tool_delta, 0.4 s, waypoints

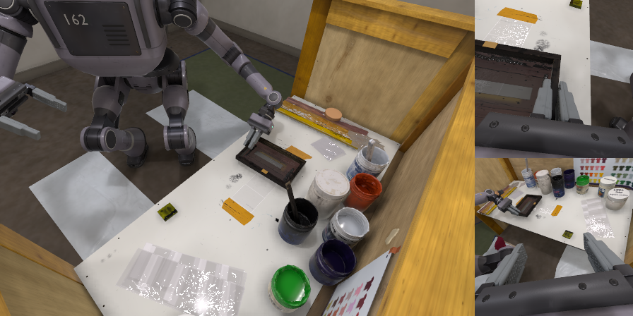R -456 376 442, 86 51 -10, -13 3 -99, 94. L 67 663 650, -48 60 -64, -80 0 61, 13. Camera 709, 2 75 66, 100 -3 0

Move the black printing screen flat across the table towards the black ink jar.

R500500500 L592480626501500501487
